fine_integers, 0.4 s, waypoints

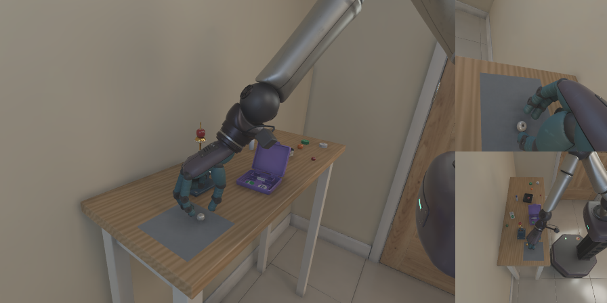R 491 167 32, 0 0 -100, 58 82 0, 27, tips 15 27 124, 23 69 125, 6 68 125, -10 40 66, -21 39 59. Base. Camera 189 494 322, 56 -75 -35, -79 -61 5
49133,16709,3192,-9479,-29933,64,2698,1524,2656,12380,2348,6869,12503,616,6839,12457,-986,3995,6571,-2142,3881,5945,0,0,0

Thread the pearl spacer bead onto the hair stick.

49239,16656,1514,-9503,-29933,53,2384,1538,3101,12399,2350,6669,12504,617,6670,12483,-1080,4039,6552,-2102,3919,6006,11,0,0
